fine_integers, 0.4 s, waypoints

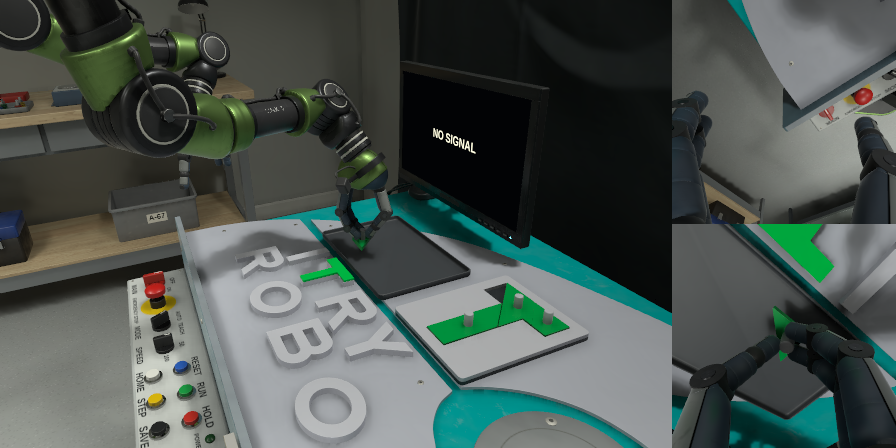R 495 -438 56, 0 0 -100, 8 100 0, 4, tips 0 -11 144, 12 9 146, -12 10 146. L 545 -77 134, 0 0 -100, -100 0 0, 126, tips 0 75 145, 12 -74 147, -12 -74 147. Camera -307 -676 459, 85 31 -42, 32 -95 -5
49500,-43805,5646,-1299,-31378,-42,391,0,-1141,14449,1152,941,14615,-1151,979,14628,54458,-7741,13389,22213,-22212,-55,12610,0,7519,14543,1152,-7410,14652,-1151,-7410,14652

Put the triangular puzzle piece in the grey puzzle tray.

50016,-43417,3646,-1425,-31389,-70,16,0,-971,14396,1152,855,14609,-1151,857,14621,54525,-7783,13333,22204,-22220,-55,12610,0,7519,14542,1152,-7410,14652,-1152,-7410,14652
